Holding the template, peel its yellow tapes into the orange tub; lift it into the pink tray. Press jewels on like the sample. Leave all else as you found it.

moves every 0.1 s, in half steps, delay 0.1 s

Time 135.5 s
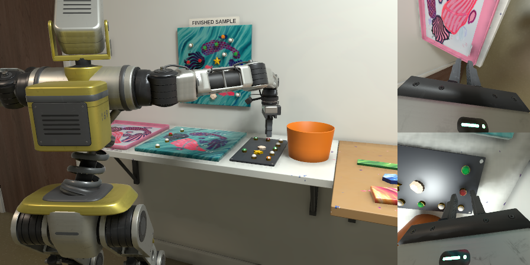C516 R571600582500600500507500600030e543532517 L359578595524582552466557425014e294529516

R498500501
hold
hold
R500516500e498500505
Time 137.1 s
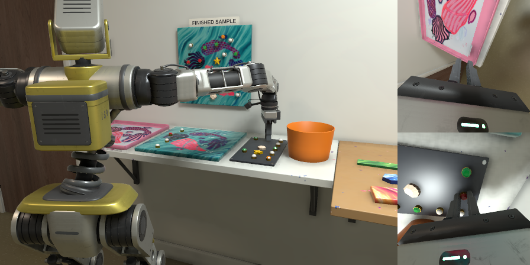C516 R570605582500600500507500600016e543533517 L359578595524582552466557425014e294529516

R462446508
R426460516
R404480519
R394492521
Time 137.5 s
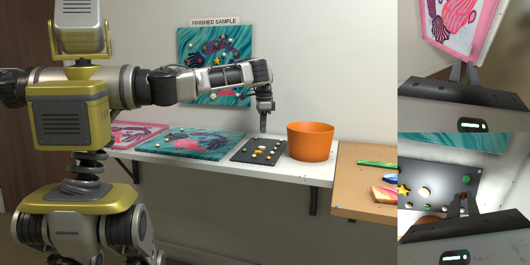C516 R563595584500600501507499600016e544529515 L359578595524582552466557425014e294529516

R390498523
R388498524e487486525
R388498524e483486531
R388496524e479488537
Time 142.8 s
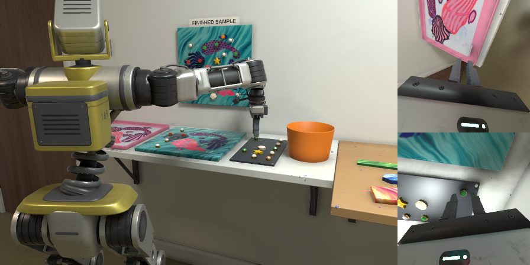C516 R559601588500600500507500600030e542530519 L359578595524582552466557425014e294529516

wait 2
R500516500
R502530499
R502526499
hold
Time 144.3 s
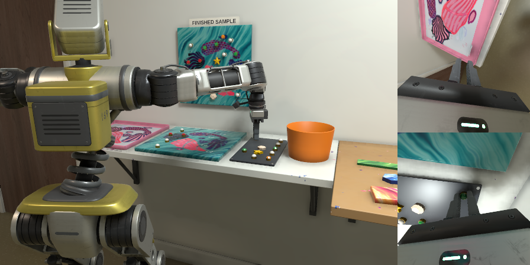C516 R559605587500600500507500600016e542532519 L359578595524582552466557425014e294529516

R472448510
R445456519
R421474529
R409488532
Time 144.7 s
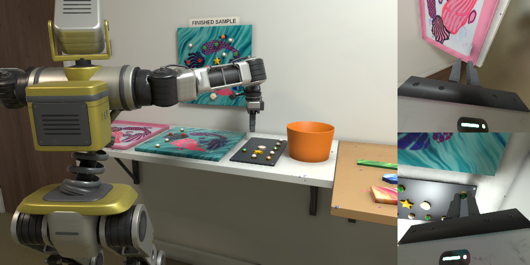C516 R553595590500600501507499600016e542529519 L359578595524582552466557425014e294529516

R406496534e479486533
R404498534
R404498534
R404498534
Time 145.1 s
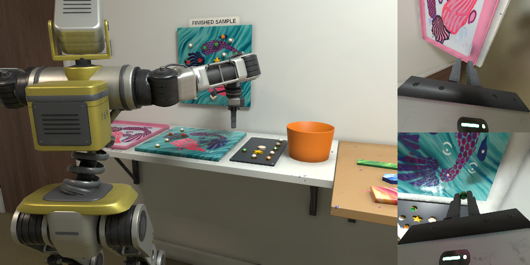C516 R531594597500600500507500600016e536526528 L359578595524582552466557425014e294529516

R404498534
R403498533
R404498534
R407498533e451494547
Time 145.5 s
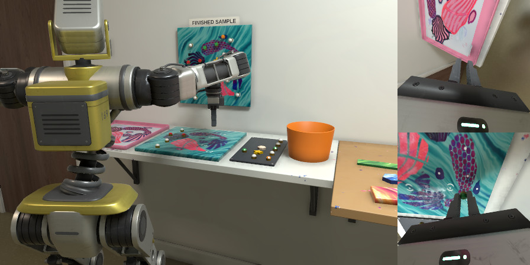C516 R513593604500600500507500600016e530525535 L359578595524582552466557425014e294529516

R419500530e453496542
R434502524e459496532
R462510514501500502500
R487518505
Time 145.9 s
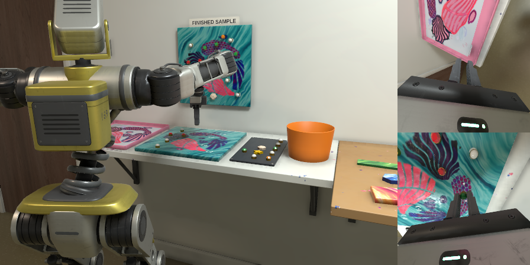C516 R494593610500600500507500600016e519524544 L359578595524582552466557425014e294529516

R502516499
R502510499
hold
hold
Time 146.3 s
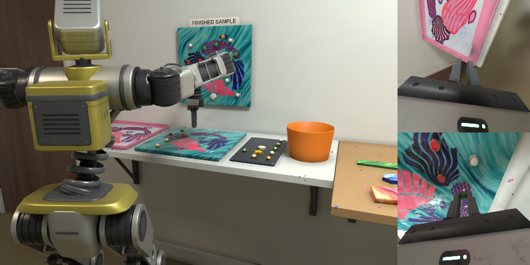C516 R494596610500600500507500600016e519526544 L359578595524582552466557425014e294529516

hold
R500522500
R501542502
R501542502
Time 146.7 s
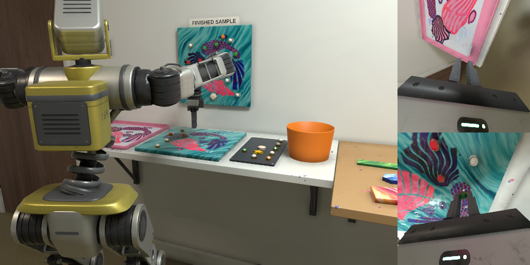C516 R494599610500600500507500600016e519528545 L359578595524582552466557425014e294529516

R500526500
R500512500
R502508499
hold
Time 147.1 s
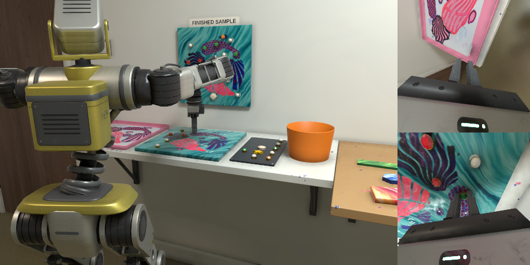C516 R494603611500600501507499600016e518529545 L359578595524582552466557426014e294529516

hold
R502508499500500500514
hold
R500504500
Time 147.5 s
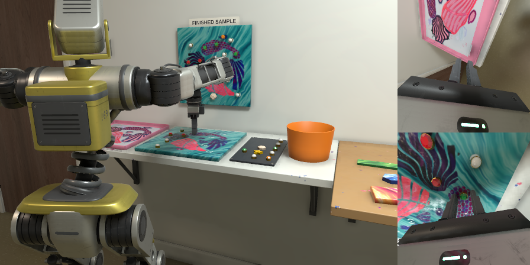C516 R494604611500600500507500600030e518529545 L359578595524582552466557425014e294529516

hold
R500488500
R500464500
R516452487500502500500
R544462462500506500500
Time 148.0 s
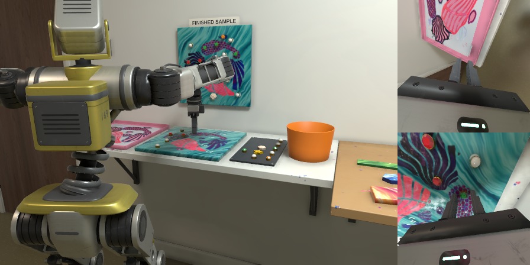C516 R494599611500600501507499600030e520527544 L359578595524582552466557425014e294529516

R569478442500510500500
R579492436500512500500
R580500433500512500500
R580502433498512501500
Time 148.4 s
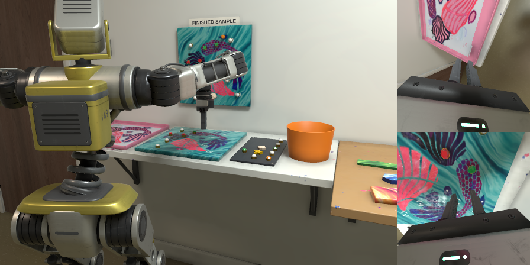C516 R506595600500600501513499599030e531525534 L359578595524582552466557426014e294529516

R580502433498510501500
R582502432499510498500e543500423
R581502431499512498500
R579500431500512500500
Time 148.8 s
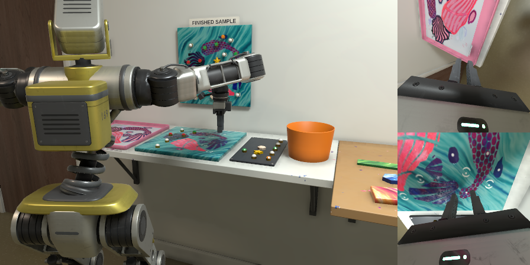C516 R524596586500600501521499598030e542526518 L359578595524582552466557425014e294529516

R580502433498512501500
R580502433498512501500
R582502432500510500500
R580504433500510500500
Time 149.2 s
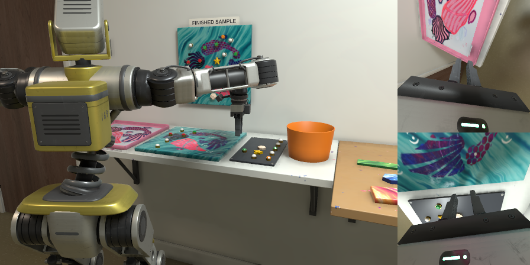C516 R541596572500600500530500595030e548529501 L359578595524582552466557425014e294529516

R574506438499510498500
R564510447499510498500
R545514463
R522518484
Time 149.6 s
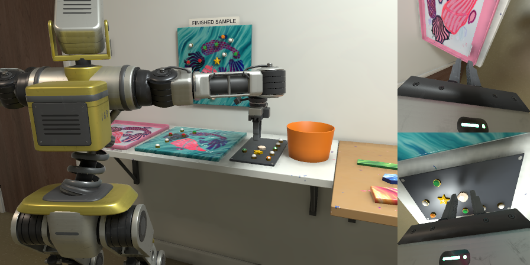C516 R556597559500600501537499593030e550534487 L359578595524582552466557425014e294529516

R504516498
R498512501
R498508501
hold
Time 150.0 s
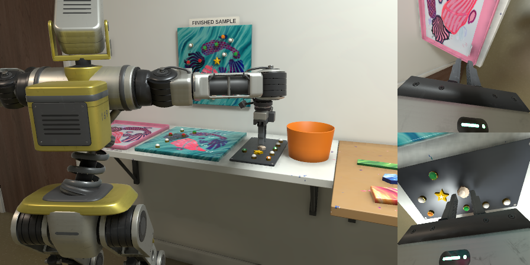C516 R559600557500600501538499593030e550535485 L359578595524582552466557425014e294529516

hold
hold
R500500500500502500513
hold
hold
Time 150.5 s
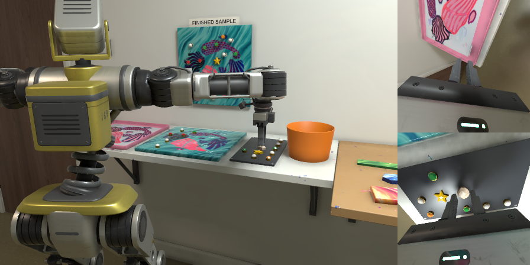C516 R559601557500600501538499593035e550535486 L359578595524582552466557425014e294529516

hold
R500508500
R500524500500504500500
R500528500500506500500
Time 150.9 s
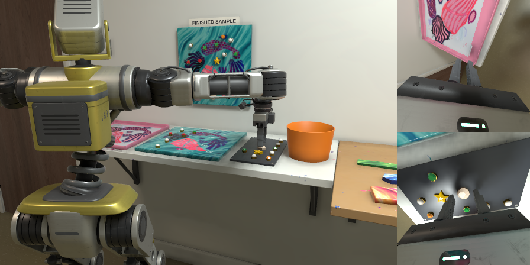C516 R559602557500600500539499592043e550535486 L359578595524582552466557425014e294529516

R501516502
R501504502500502500500
hold
hold
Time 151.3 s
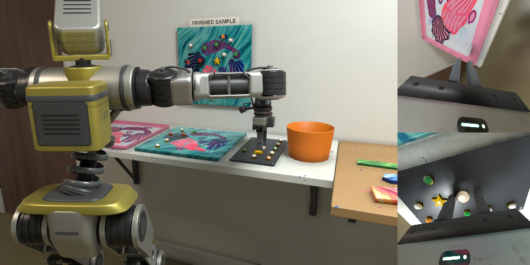C516 R559605557500600500541500591043e550535487 L359578595524582552466557425014e294529516

R500498500500500500460
R500498500500500500460
R500500500500500500462
R501500502
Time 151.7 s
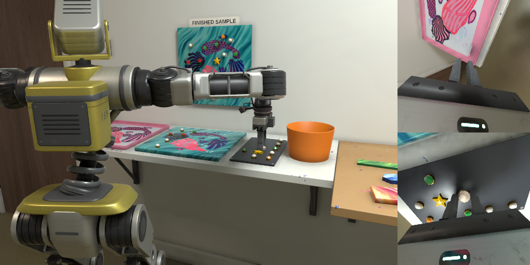C516 R559605557500600500541500591028e550535487 L359578595524582552466557425014e294529516

R500486500
R500462500
R489444500
R469438498
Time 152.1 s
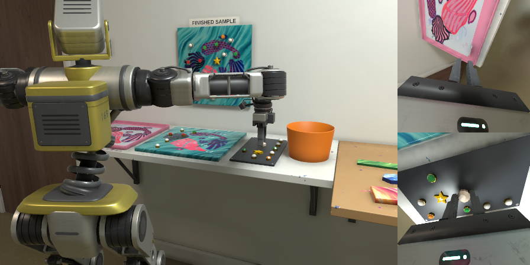C516 R559600557500600500541500591028e550535486 L359578595524582552466557425014e294529516

R441448499
R415472499
R400492499
R395498499
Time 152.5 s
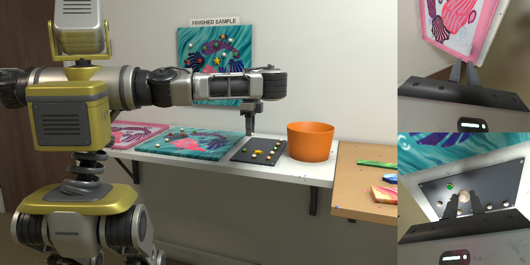C516 R545591557501600500541499591028e550535484 L359578595524582552466557425014e294529516

R396498501
R396498501e496484532
R395496499e494478537
R395496499e494474546
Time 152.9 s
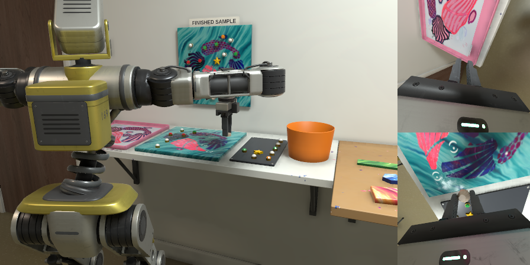C516 R523591557501600500541500591028e550533489 L359577595524582552466557425014e294529516

R396496501
R396496501
R395498499
R395500499501500502500
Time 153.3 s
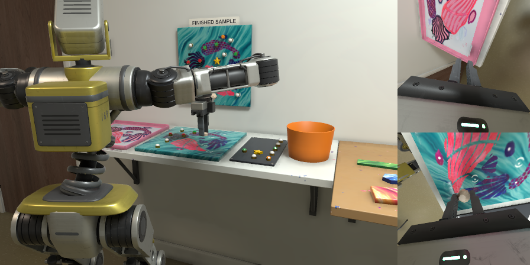C516 R498590556501600500541500591028e547526505 L359578595524582552466557425014e294529516

R402500500
R418502500
R444506500
R474514500e488490523
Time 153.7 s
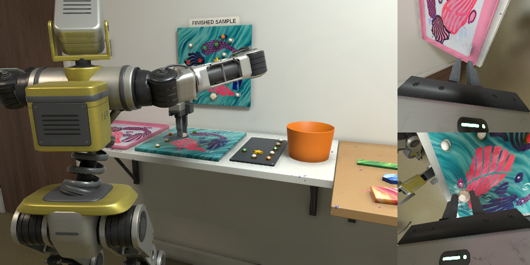C516 R481590556500600500541500591028e542522517 L359578595524582552466557425014e294529516

R496516500e498498505
R503512501
hold
R501502502
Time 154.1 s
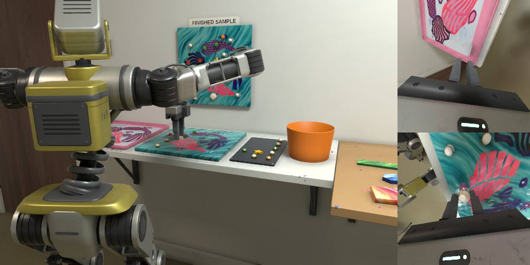C516 R480593556500600500541500591028e540522520 L359578595524582552466557425014e294529516

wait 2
R500500500
R500510500
R501528502
R501542502
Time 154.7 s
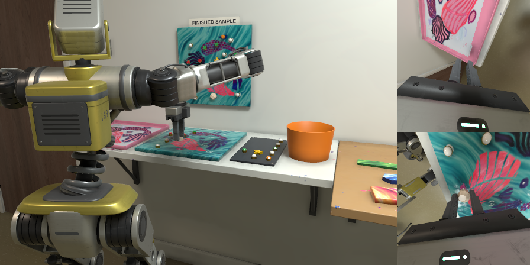C516 R480596556500600500541500591028e540523521 L359578595524582552466557425014e294529516

R503542501
R500534500
R500526500
R500518500
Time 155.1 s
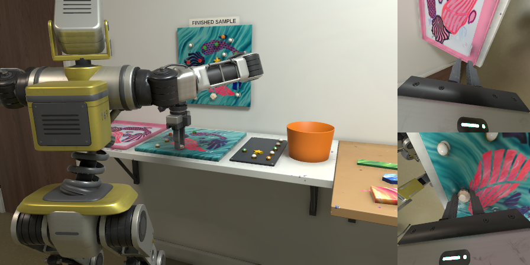C516 R480603557500600500541500591028e540526522 L359578595524582552466557425014e294529516

hold
hold
R499510498500500500510
hold
hold
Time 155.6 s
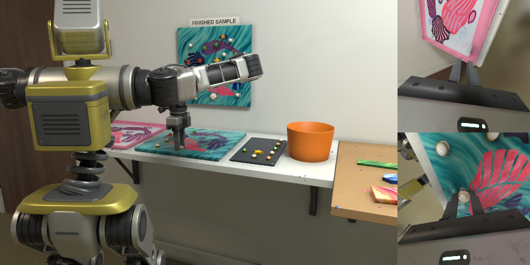C516 R480604557500600500541500591038e539526522 L359578595524582552466557425014e294529516

hold
R500500500
R500480500
R508456499500498500500
R540454496500494500500
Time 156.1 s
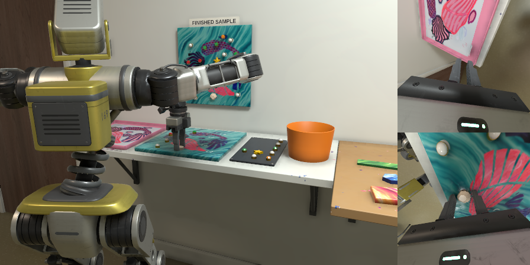C516 R480603557500600500541500591038e540526522 L359578595524582552466557425014e294529516

R573468493500488500500
R595486488500484500500e539514407
R603496487500484500500e532522406
R603502487500484500500e524528409
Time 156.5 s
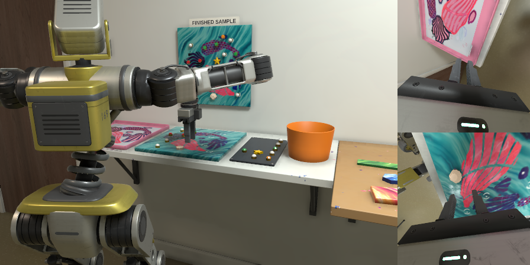C516 R493596555500600500534500594038e546526508 L359578595524582552466557425014e294529516

R605502486499482498500
R606502488499482498500
R604500488500482500500
R604504488500482500500
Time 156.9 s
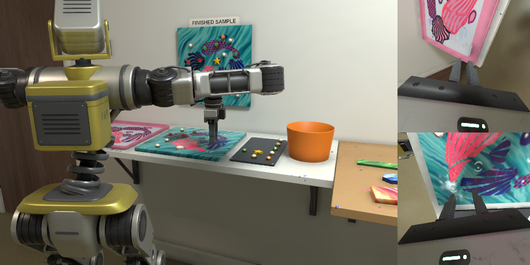C516 R515596552500600500522500597038e550533489 L359578595524582552466557425014e294529516

R601506487499482498500
R589508488499486498500
R570512492499488498500
R540516496
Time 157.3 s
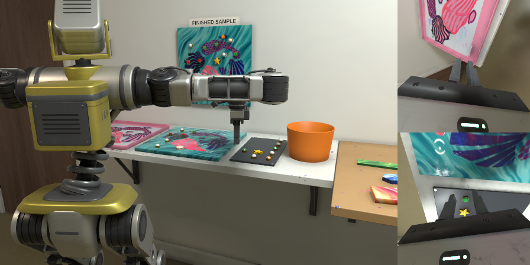C516 R536597550499600500511500599038e550537479 L359578595524582552466557425014e294529516

R514518498
R500516500
R500510500
hold
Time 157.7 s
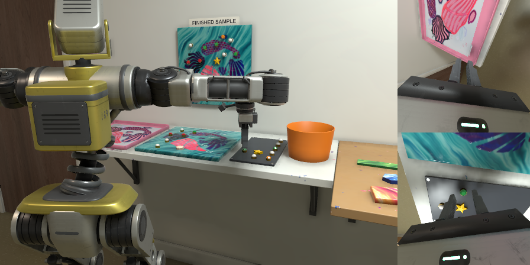C516 R541600549500600500507500600038e550537478 L359578595524582552466557425014e294529516

hold
R498500501
hold
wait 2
R500516500
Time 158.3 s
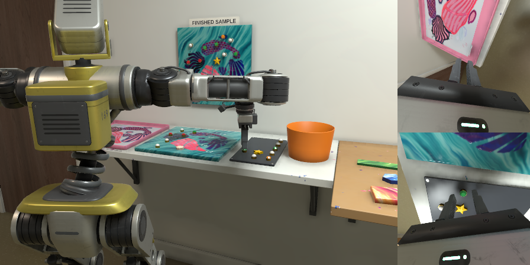C516 R541601549500600500508500600038e550537478 L359578595524582552466557425014e294529516

R500530500
R501524497
hold
R500500500
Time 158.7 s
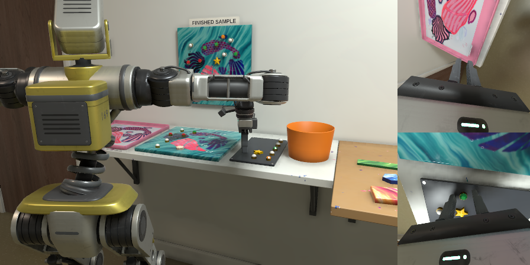C516 R541605549500600500508500600038e550537479 L359578595524582552466557425014e294529516

hold
R501500502500500500462
hold
R500500500
hold
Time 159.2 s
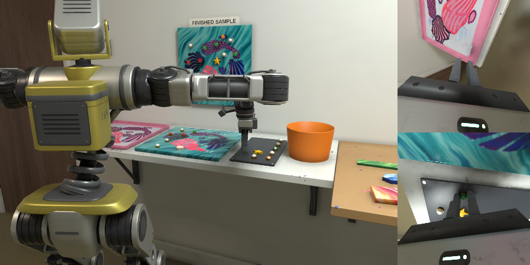C516 R541605549500600500508500600017e550537479 L359578595524582552466557425014e294529516

R499496503
R499472503
R496446506
R481446532
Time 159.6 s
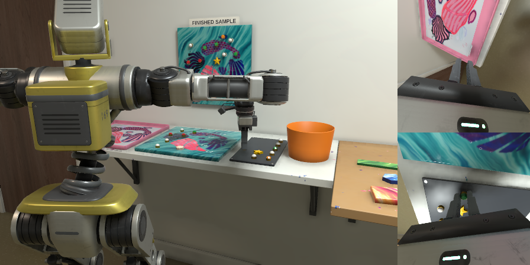C516 R541599550500600500508500600016e550537478 L359578595524582552466557425014e294529516

R463460566
R451478590e494460598
R446492597e487456608
R445496601e476458612
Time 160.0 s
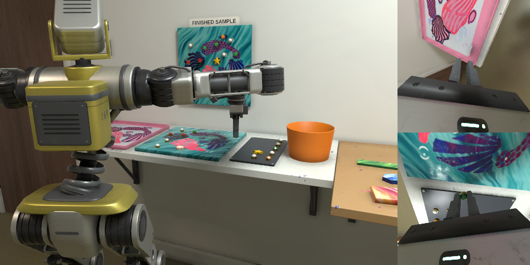C516 R533594564500600499508501600016e550532491 L359578595524582552466557425014e294529516

R443498600e467468607
R443498600e459474602
R443496600
R445496601
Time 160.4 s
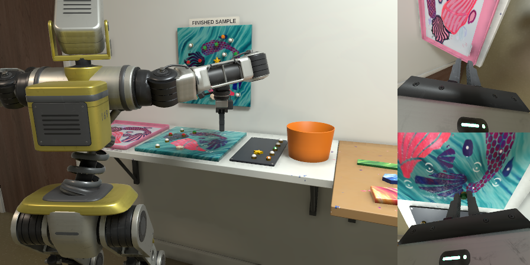C516 R521593585500600499508501600016e543525515 L359578595524582552466557425014e294529516

R446498599
R451500588
R459504572
R478510540
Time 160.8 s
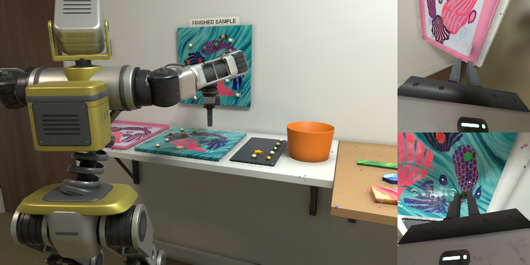C516 R509593606500600499508501600016e527525538 L359578595524582552466557425014e294529516

R495516513
R503514501
R502510499
R500506500
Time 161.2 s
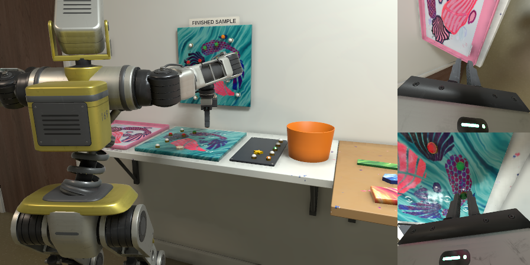C516 R508596608500600500508500600016e525526540 L359578595524582552466557425014e294529516

hold
hold
hold
R500520500
R497542499
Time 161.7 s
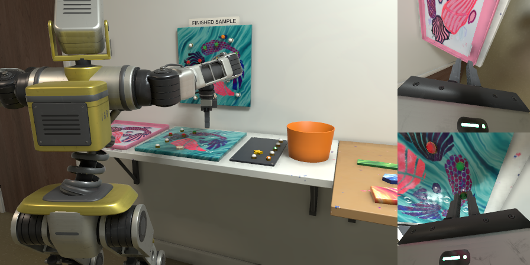C516 R508596608500600500508500600016e525526540 L359578595524582552466557425014e294529516

R497542499
R500528500
hold
R500508500
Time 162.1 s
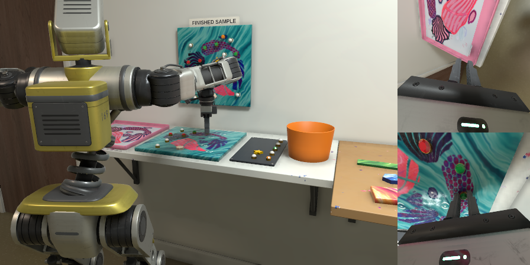C516 R508603608500600500508500600016e525530540 L359578595524582552466557425014e294529516

hold
hold
R500508500500498500514
hold
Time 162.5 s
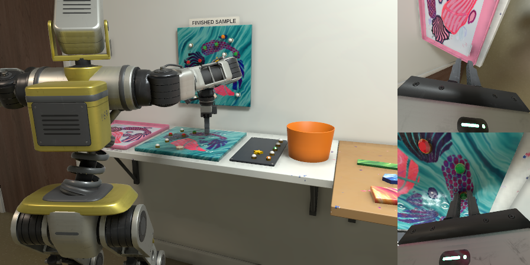C516 R508603608500600500508500600019e525530540 L359578595524582552466557426014e294529516

hold
hold
R500486500
R502460499
R516448480502498499500
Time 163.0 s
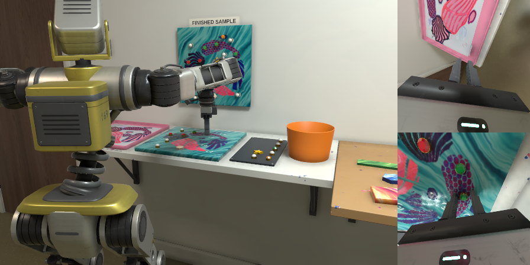C516 R508603608500600500507500600030e525530540 L359578595524582552466557425014e294529516

R537462445500494500500e549472447
R557484419500490500500e565480422
R564496410500488500500
R563500408498488501500
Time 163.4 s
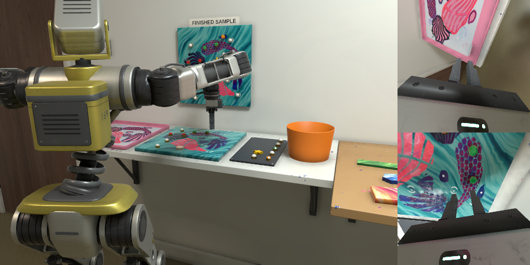C516 R515595598500600501503499600030e534524530 L359578595524582552466557426014e294529516

R563502408498488501500
R565502407500488500500
R565502407500488500500
R563502408498486501500
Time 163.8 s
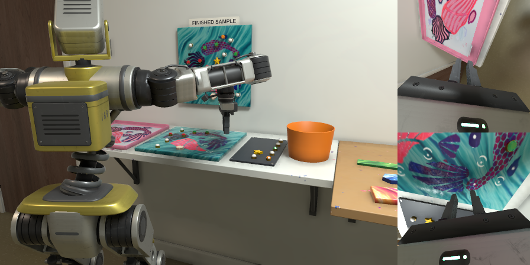C516 R528596579500600501494499600030e546527509 L359578595524582552466557425014e294529516

R563502408498486501500
R565502407498488501500
R565504407499488498500
R560508416499490498500
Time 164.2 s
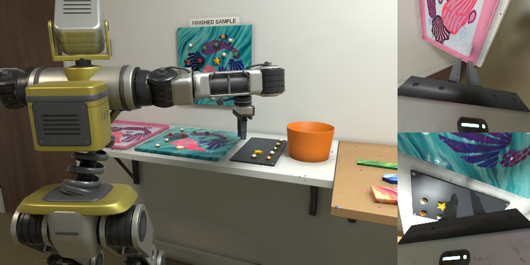C516 R542596559499600501484499599030e550534487 L359578595524582552466557425014e294529516

R550510429500490500500
R535514450
R516520476
R504518494497500499500
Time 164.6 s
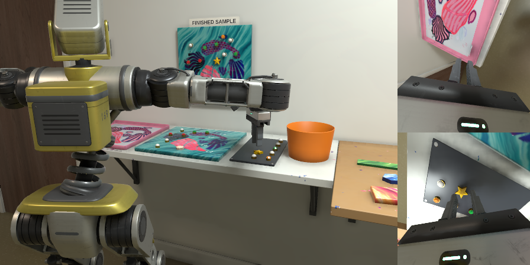C516 R553598543499600501477499597030e549540471 L359578595524582552466557425014e294529516

R500512500
R501506502
hold
hold
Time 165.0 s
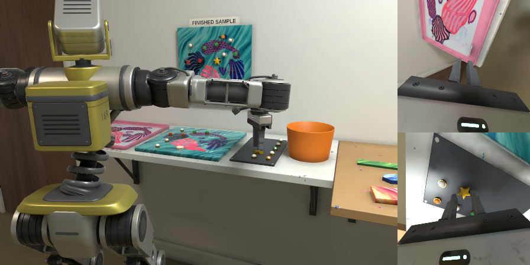C516 R553601543500600500477500597030e549540471 L359578595524582552466557425014e294529516

hold
R500500500500500500517
hold
hold
